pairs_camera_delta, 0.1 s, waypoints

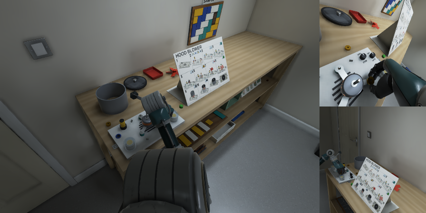R -1 65 753, -9 73 68, 49 -56 67, 15, tips 6 31 123, 25 62 125, 6 60 124, -10 40 62, -21 39 57. Base. Head -83 43. Camera 1488, 0 -73 -68

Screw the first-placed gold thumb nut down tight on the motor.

rotation rx=+2.5 ry=-22.5 rz=-20.7 grip=+5 thumb thumb_x=+5 thumb_y=-1 thumb_z=+0 index index_x=-1 index_y=+3 index_z=+0 middle middle_x=+0 middle_y=+5 middle_z=+0 ring ring_x=+0 ring_y=+0 ring_z=+0 little little_x=+1 little_y=+0 little_z=+0 | base forward=+0 left=+0 turn_left=+0.0 | head pan=+0.8 tilt=-0.1
